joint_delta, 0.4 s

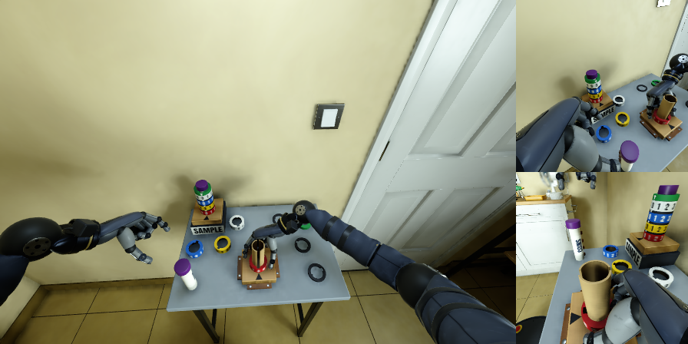R joints 40 27 -58 77 96 -66 -26, 446 -22 45, -54 26 -80, 43 90 0, 51, tips 15 2 125, 15 91 125, 6 44 70, -10 41 62, -22 40 56. L joints -4 59 4 128 76 -62 29, 421 239 219, -10 -49 -86, -98 21 0, 49, tips 15 -3 125, 15 -91 126, 6 -44 74, -10 -40 66, -21 -39 60. Torso joints 743. Base. Camera 135 -5 684, 76 -4 -64, -6 -100 0

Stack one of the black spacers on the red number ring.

R503500501497502497498501t500500500i500501500m500500504r500500503l500500503 L619414351478371479578501t500501500i500499500m500500500r500500500l501500500 T501 B500500500
